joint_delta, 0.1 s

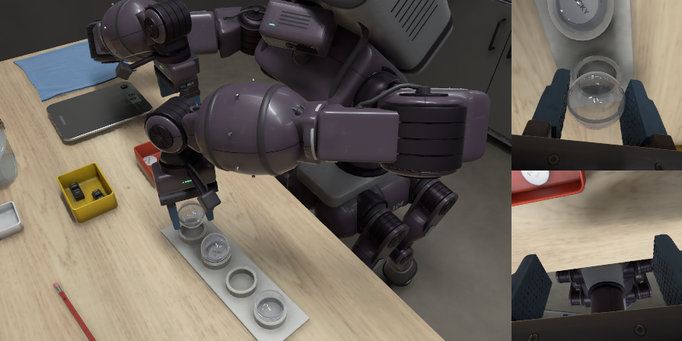R joints 132 54 -46 123 -73 115 -78, 594 -54 110, 0 0 -100, 0 -100 0, 94. L joints -1 143 59 106 -67 83 -47, 709 203 62, 3 14 -99, 97 -25 -1, 47. Torso joints 12. Camera 902 692 628, -41 -61 -67, -83 56 -1

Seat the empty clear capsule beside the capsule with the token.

L497502499500498496500498
